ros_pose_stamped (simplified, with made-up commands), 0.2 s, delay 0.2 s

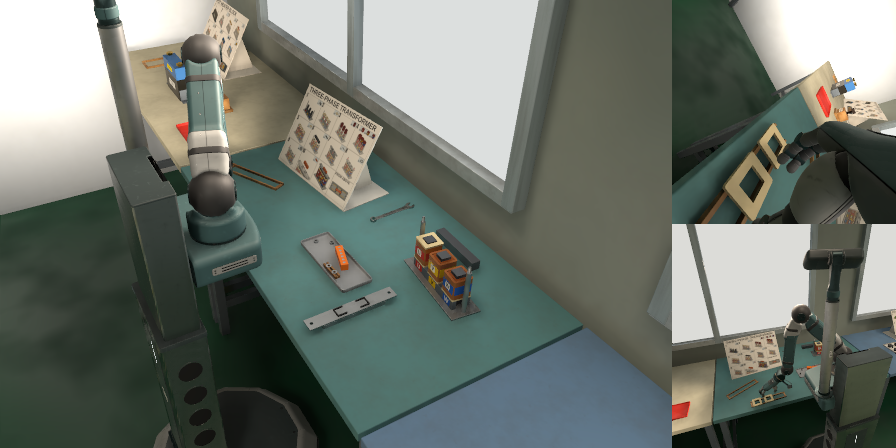R 221 406 909, 33 1 -95, -4 100 0, 64, tips 15 7 125, 24 86 125, 6 87 125. Base. Camera -274 -1201 1994, 39 71 -59, 87 -49 -1
pose: {position: {x: 0.2206, y: 0.4056, z: 0.9089}, orientation: {x: -0.021, y: 0.986, z: 0.001, w: 0.165}}
gripper: {position: 0.0641}
thumb: {thumb_x: 0.0154, thumb_y: 0.0073, thumb_z: 0.1248}
index: {index_x: 0.0239, index_y: 0.0864, index_z: 0.1254}
middle: {middle_x: 0.0061, middle_y: 0.0865, middle_z: 0.1255}
base: {forward: 0.0000, left: 0.0000, turn_left: 0.000}

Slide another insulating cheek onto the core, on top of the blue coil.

pose: {position: {x: 0.2114, y: 0.4121, z: 0.9035}, orientation: {x: -0.029, y: 0.986, z: 0.005, w: 0.166}}
gripper: {position: 0.0598}
thumb: {thumb_x: 0.0154, thumb_y: 0.0093, thumb_z: 0.1243}
index: {index_x: 0.0239, index_y: 0.0849, index_z: 0.1254}
middle: {middle_x: 0.0059, middle_y: 0.0859, middle_z: 0.1255}
base: {forward: 0.0001, left: 0.0000, turn_left: 0.000}
